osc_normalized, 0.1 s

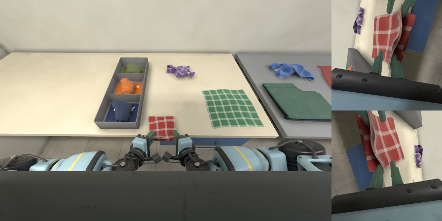R 405 -43 827, 84 28 -46, 48 0 88, 18. L 403 63 827, 83 -34 -44, -47 0 -88, 18. Base. Head 0 54. Camera 164 0 1351, 59 0 -81, 0 -100 0

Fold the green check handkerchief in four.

[-0.012, 0.000, 0.001, 0.000, 0.000, 0.000, 0.67, -0.009, 0.003, 0.001, 0.000, 0.000, 0.000, 0.67, 0.000, 0.000, 0.000, 0.000, 0.000]
